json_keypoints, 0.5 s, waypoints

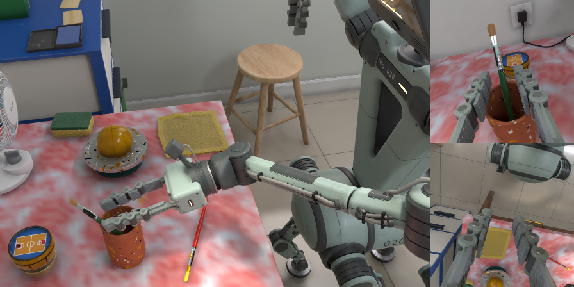R 306 -131 286, 0 0 -100, 0 100 0, 32. L 738 202 133, 97 6 -24, 7 -100 0, 35. Camera 652 729 751, -14 -73 -67, -98 19 -1
{"right": {"points": [306.2, -131.5, 406.0, 306.2, -157.7, 286.0, 306.2, -105.3, 286.0]}, "left": {"points": [621.5, 194.1, 162.0, 739.4, 174.4, 132.7, 735.8, 228.9, 132.5]}}

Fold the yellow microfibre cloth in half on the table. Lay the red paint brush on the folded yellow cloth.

{"right": {"points": [306.7, -131.5, 405.6, 306.7, -157.7, 285.6, 306.7, -105.4, 285.6]}, "left": {"points": [578.4, 183.5, 226.0, 681.7, 170.1, 160.5, 672.3, 223.9, 157.5]}}
